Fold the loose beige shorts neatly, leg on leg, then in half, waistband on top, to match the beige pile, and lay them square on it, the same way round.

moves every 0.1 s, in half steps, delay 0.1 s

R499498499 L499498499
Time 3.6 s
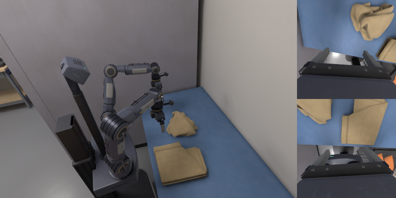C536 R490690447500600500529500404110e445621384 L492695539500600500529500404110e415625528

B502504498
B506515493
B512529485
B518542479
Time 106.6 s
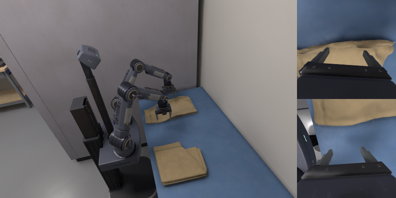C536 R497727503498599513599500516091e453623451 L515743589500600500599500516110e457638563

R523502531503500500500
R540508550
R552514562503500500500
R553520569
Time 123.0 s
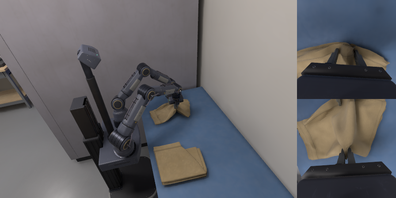C536 R525736541497598520599500516008e474648480 L521759587500600500595500530049e468648562

hold
hold
L499500499501500499492
hold
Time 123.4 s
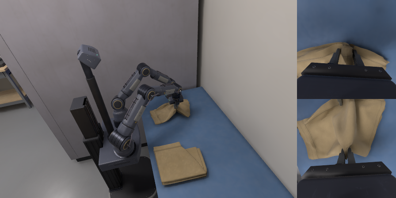C536 R525736541497598520599500516008e474648480 L521759587500600500596500529032e468648562

hold
hold
L499502499501500501490
L499502499501500501490
L499500499500500500500
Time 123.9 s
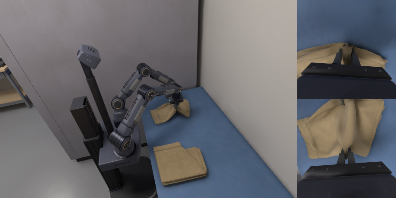C536 R525736541497598520599500516008e474648480 L521759587500600500596500529023e468648562

hold
hold
hold
L499502499500500500493
hold
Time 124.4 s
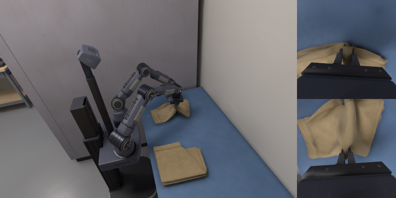C536 R525736541497598520599500516008e474648480 L521759587500600500596500529023e468648562

hold
hold
L500502497501500499492
hold
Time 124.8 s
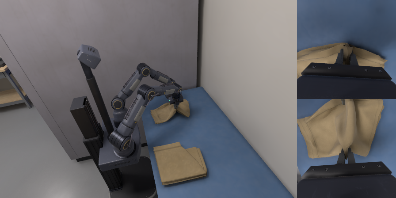C536 R525736541497598520599500516008e474648480 L521759587500600500596500529016e468648562

hold
hold
L497502497501500501495
L497502497501500501495
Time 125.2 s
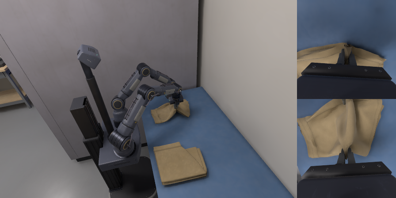C536 R525736541497598520599500516008e474648480 L521759587500600500596500530008e468648562

hold
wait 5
R500498494 L497490500
R500498492496500499500 L497476500500502500500
R501496487491500497500 L496458501500504500500
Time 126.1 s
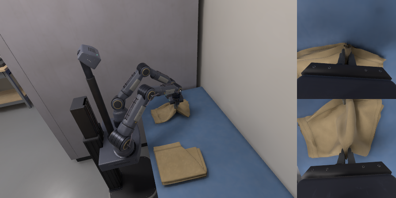C536 R525736541497598520599500516008e474648479 L521758587500600500596500530008e468647561

R500492486489500497500 L493446502500506500500
R500488489490500499500 L493440502500506500500
R497484492492500500500 L494440503500506500500
R498478493493500499500 L494440503500506500500
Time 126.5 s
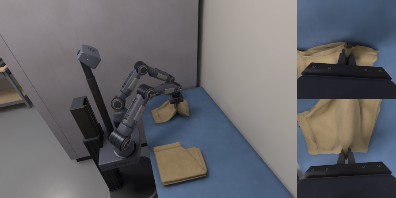C536 R526735539498599513599500516008e473648481 L520748588500600500597500526008e463642561

R500472494491500497500 L492440503500508500500
R500468494491500497500 L492440500500508500500
R498466493493500499500 L493440499500506500500
R498462493494500500500 L493440496500504500500
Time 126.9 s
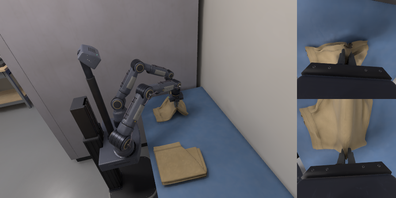C536 R526730538499600507599500516008e471647482 L519736589500600500598500521008e457637561

R498460493 L491442494
R497458492497500500500 L491442494500502500500
R497456489 L493440493
R497452489496500499500 L493438493500502500500
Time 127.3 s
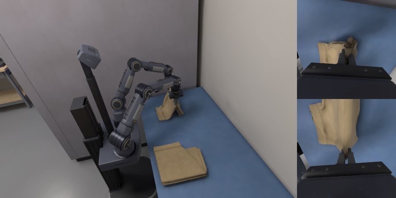C536 R525721537499600504599501516007e470645481 L518723588500600500598500519008e451632559

R496450487 L493440490
R494448486 L493442490
R496444485499500499500 L493440487500502500500
R493442485497498500500 L491440486
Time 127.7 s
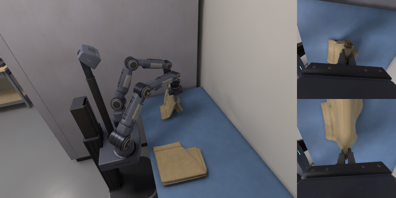C536 R525712535499600503599500516007e469643480 L517713587500600500598500518008e447630559

R493438485 L491440486500502500500
R491436483497500500500 L493440485
R494438483496500499500 L494442483499502501500
R494448486 L496454485
